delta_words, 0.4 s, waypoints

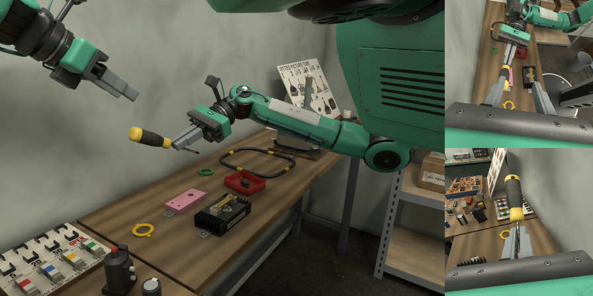R -104 255 705, -74 34 -58, -65 -13 75, 5. L -182 112 587, 58 64 50, 68 -5 -73, 48. Camera 414, 0 35 94, 100 0 0

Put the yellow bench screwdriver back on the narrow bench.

R left 40 down 43 away 36 tipaway 11 ccw 6 tipright 13 close 5 L left 2 up 3 near 2 tipaway 0
